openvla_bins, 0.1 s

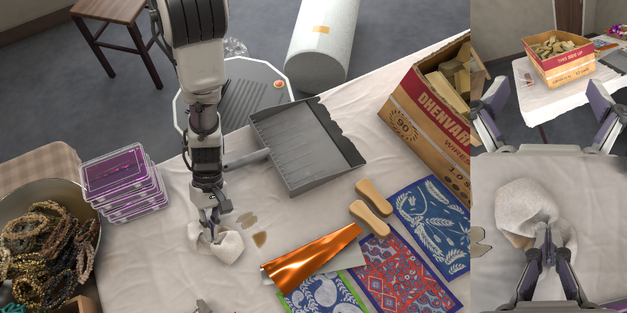R -57 178 857, 2 92 39, -88 20 -43, 2. L 576 -813 896, 8 89 -44, -95 20 24, 96. Camera 841, -14 -49 -86

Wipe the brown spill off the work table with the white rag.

128 128 128 128 128 128 1 128 128 128 128 128 128 255
